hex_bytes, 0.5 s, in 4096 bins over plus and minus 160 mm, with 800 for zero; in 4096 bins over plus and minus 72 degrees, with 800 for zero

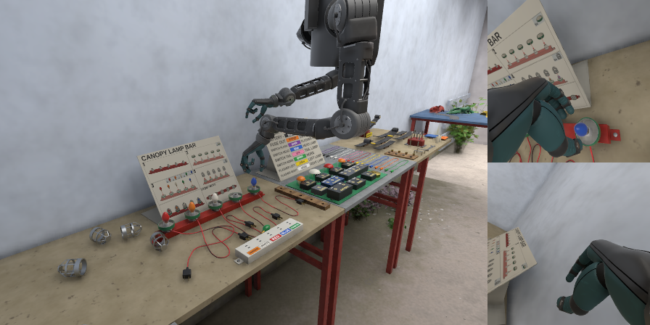R 30 261 1460, -57 81 -12, -79 -58 -19, 16, tips 15 25 125, 15 69 126, 7 44 74, -10 40 66. L 39 448 1211, 13 99 -11, 95 -16 -27, 42, tips 15 -18 124, 24 -75 125, 6 -75 125, -10 -41 66. Base. Camera 588, -1 32 95, 100 2 0

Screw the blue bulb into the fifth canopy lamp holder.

800800800800800800D4A8008008008008008008008008008008008007BB7D380A7E186778B8EC7FF7F4800800800800800800800800800800800800800
